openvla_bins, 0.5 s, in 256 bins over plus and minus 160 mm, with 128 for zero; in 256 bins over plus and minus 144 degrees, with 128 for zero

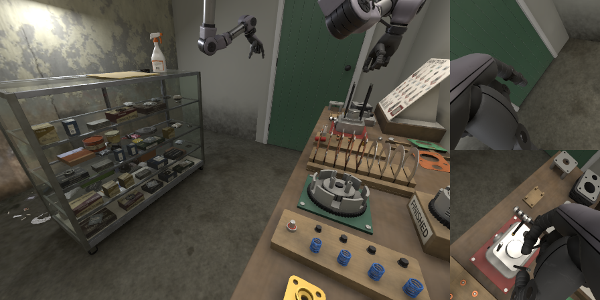R 605 -327 778, -29 96 7, 25 0 97, 10, tips 16 29 108, 22 64 109, 5 43 74, -11 40 66, -27 38 60. L 218 -652 1312, -1 89 46, -83 25 -50, 71, tips 15 12 123, 26 -104 124, 5 -44 75, -11 -40 66, -27 -38 60. Base. Camera 1143, 1 -89 -46

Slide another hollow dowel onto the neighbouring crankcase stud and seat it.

128 128 128 128 128 128 27 128 128 128 128 128 128 128 128 128 128 128 128 128 128 128 128 128 128 128 128 128 190 128 128 128 128 128 128 128 128 128 128 128 128 128 128 128 128 128 127
